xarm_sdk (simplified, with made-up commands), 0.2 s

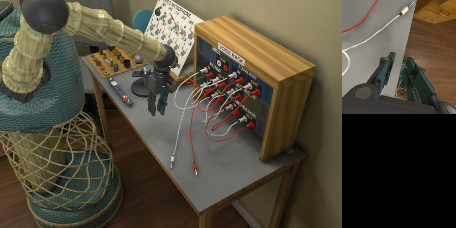R 591 -164 951, -14 -19 -97, -81 -54 22, 27. Camera 834 -1209 1827, -13 75 -65, 99 15 -3
arm.set_servo_cartesian([591.5, -164.2, 951.5, 167.0, -4.2, -55.1])
arm.set_gripper_position(207)

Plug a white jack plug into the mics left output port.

arm.set_servo_cartesian([627.9, -208.1, 931.2, 174.2, -2.5, -73.5])
